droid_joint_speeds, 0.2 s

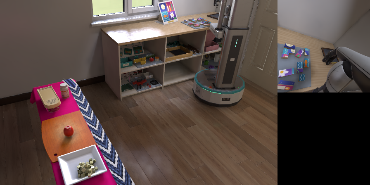R joints -4 -13 130 -24 32 16, 534 26 262, 0 0 -100, 99 -14 0, 109, tips 22 1 177, 33 133 178, 9 130 178, -14 57 94, -30 56 85. Torso joints 533. Base. Camera -2663 1138 1005, 84 -3 -54, -3 -100 1

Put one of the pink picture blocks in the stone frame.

[-0.57, 0.14, 0.05, -1.21, 0.23, 1.77, 0.35, 0.000, 0.032, 0.000, 0.000, -0.040, 0.001, 0.000, -0.038, 0.000, 0.000, 0.000, 0.000, 0.000, 0.000, 0.000, 0.000, 0.000, 0.000, 0.00]
